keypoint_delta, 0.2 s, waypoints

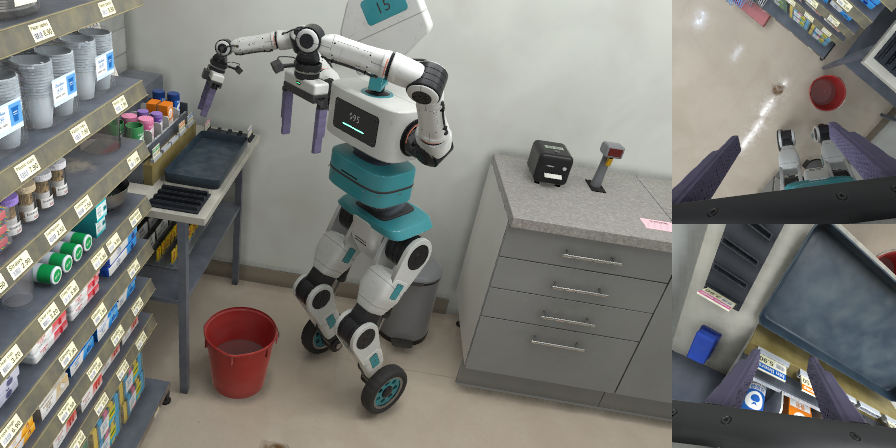R -432 804 2219, -29 95 -10, 32 -1 -95, 69. L -25 571 1444, 0 100 0, -62 0 78, 128. Base. Camera 952, 6 49 87, 99 -12 0

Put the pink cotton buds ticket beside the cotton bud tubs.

R513516547500496512475497506 L500500500500500500500500500 B500500500
